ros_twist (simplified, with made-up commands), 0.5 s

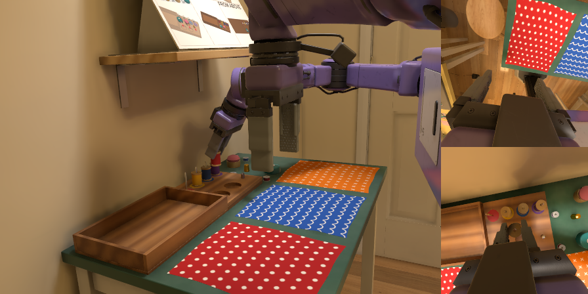R 614 -148 117, 49 -9 -87, -16 -99 1, 29. L 360 250 232, 0 0 -100, -16 -99 0, 94. Base. Camera 252 758 373, 34 -91 -24, -94 -34 -5

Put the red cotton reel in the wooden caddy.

right_twist: {linear: {x: 0.081, y: 0.086, z: 0.004}, angular: {x: 0.00, y: 0.00, z: 0.00}}
right_gripper: {position: 0.025}
left_twist: {linear: {x: 0.000, y: 0.000, z: 0.000}, angular: {x: 0.00, y: 0.00, z: 0.00}}
left_gripper: {position: 0.094}
cmd_vel: {linear: {x: 0.000, y: 0.000}, angular: {z: 0.000}}
